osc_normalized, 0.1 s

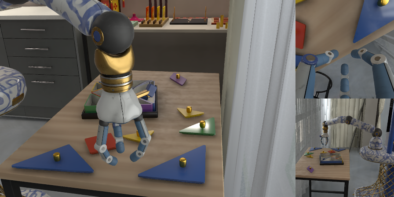R 649 -219 63, 0 0 -100, 46 -89 0, 32, tips 0 -24 147, 21 12 146, -21 12 147. Base. Camera 817 -709 409, -20 90 -40, 98 20 -3

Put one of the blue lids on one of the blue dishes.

[0.000, 0.000, 0.000, 0.000, 0.000, 0.000, 0.56, 0.000, 0.000, 0.000, 0.000, 0.000, 0.000, 0.000, 0.000, 0.000, 0.088, 0.037, 0.000]
